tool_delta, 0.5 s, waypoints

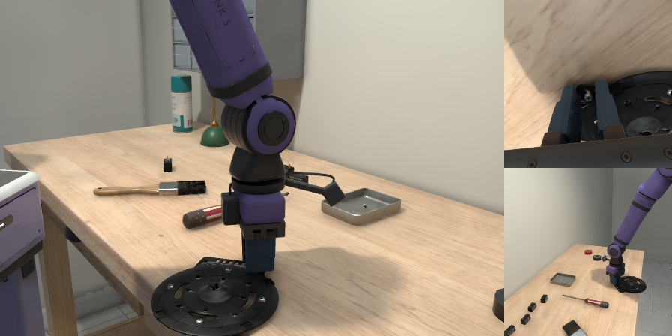R 11 308 588, 1 100 0, 17 0 -99, 18. Camera 331, 0 29 96, 100 -1 0

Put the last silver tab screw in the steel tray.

R500500500500500500494
